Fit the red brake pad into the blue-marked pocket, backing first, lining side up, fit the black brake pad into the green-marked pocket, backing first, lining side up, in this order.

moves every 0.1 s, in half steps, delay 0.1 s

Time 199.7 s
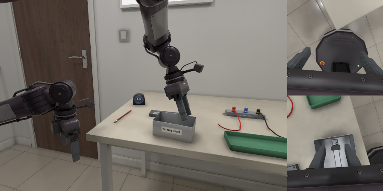C514 R540556379532593483454500411042e502467323 L437584369500600500567500426110e352557357

R500558500
R498546499
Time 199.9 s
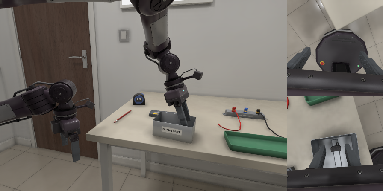C514 R540563380532593483454500411042e503471324 L437584370500600500567500426110e352557357

R497526498
R497510498
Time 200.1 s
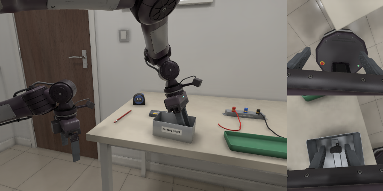C514 R540566380532593483454500411042e503473324 L438584370500600500567500426110e352557357

hold
hold
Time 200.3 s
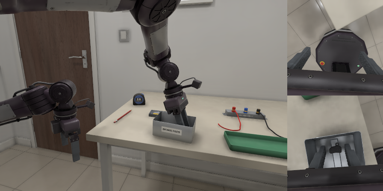C514 R539567379532593483454500411042e503473324 L437584369500600500567500426110e352557357

R500506497500500500494
R500510497500498500473
R500508497
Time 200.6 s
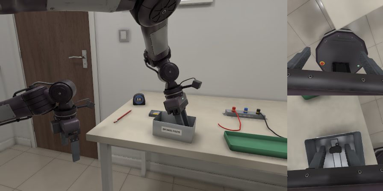C514 R540568379532593483454500411042e503474325 L437584369500600500567500426110e352557357

hold
hold
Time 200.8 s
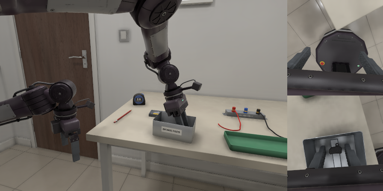C514 R540569379532593484455500411037e503474324 L437584370500600500567500426110e352557357

hold
hold
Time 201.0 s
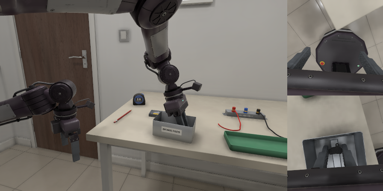C514 R540569379532593484455500411029e503474324 L437584369500600500567500426110e352557357

R498498499
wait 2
R498498499500500500510
R498498499500500500504
hold
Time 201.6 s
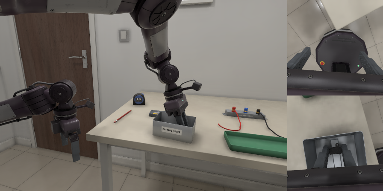C514 R540569380532593484455500411029e503475325 L437584369500600500567500426110e352557357

hold
hold
hold
